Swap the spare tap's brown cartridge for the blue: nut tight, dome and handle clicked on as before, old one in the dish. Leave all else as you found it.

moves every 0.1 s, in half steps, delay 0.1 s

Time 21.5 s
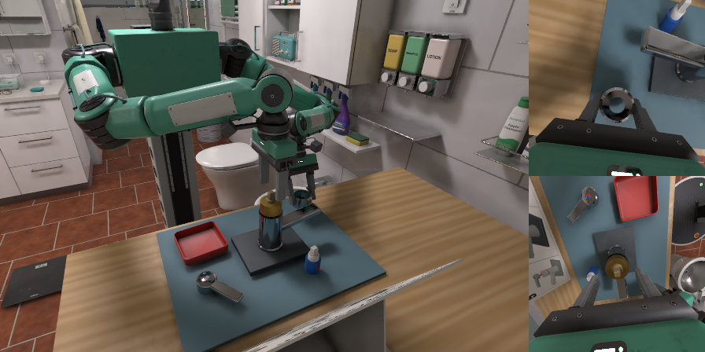C529 R504589384500600500458500591067e414556400 L529626422518591462409500457056e558590525

R497498503500500500500 L500524503
L498512501
hold
L498502501500500500500
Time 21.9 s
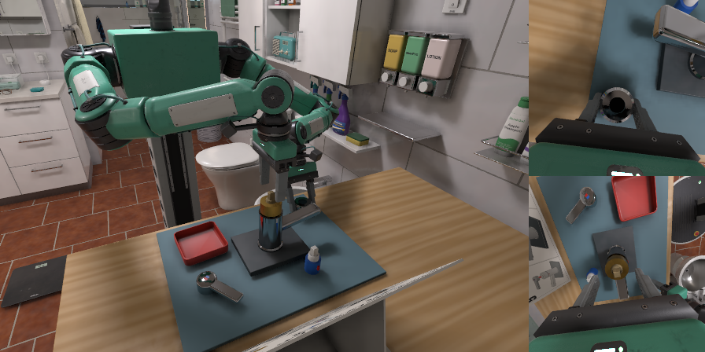C529 R504589384500600500458500591067e415556401 L529631423518590462409500458056e557592528

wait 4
R494498500
hold
hold
hold
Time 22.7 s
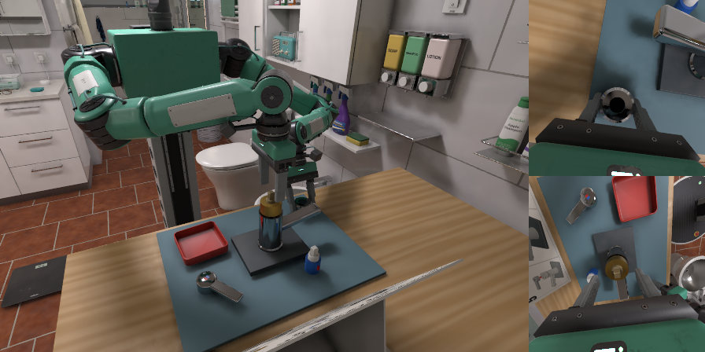C529 R504589384500600500458500591067e415556400 L529631423518591462409500458056e557592528

R497506500500500500497 L498502501500500500518
R496516501500500500492
R496528501
R496538501 L497496500
